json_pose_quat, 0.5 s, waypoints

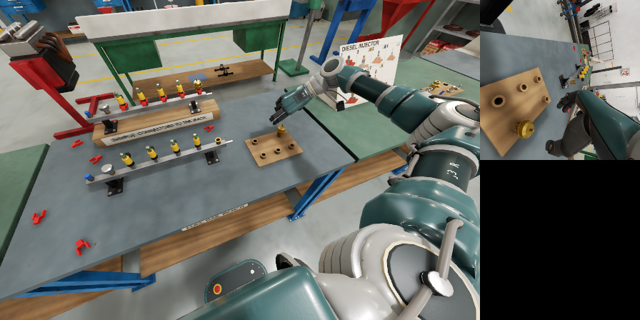R 553 -387 132, 50 10 -86, -25 97 -3, 64, tips 15 7 124, 24 86 125, 6 86 125, -10 40 66, -21 39 59. Base. Camera 121 -34 554, 55 -22 -80, -37 -93 0
{"arm": {"position": [0.553, -0.387, 0.132], "rotation": [0.261, -0.125, 0.957, 0.020], "gripper": 0.064, "thumb": [0.015, 0.007, 0.124], "index": [0.024, 0.086, 0.125], "middle": [0.006, 0.086, 0.125], "ring": [-0.010, 0.040, 0.066], "little": [-0.021, 0.039, 0.059]}, "base": [0.000, 0.000, 0.000]}

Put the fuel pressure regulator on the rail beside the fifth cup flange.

{"arm": {"position": [0.553, -0.422, 0.113], "rotation": [0.286, -0.129, 0.949, 0.039], "ring": [-0.010, 0.040, 0.065]}}
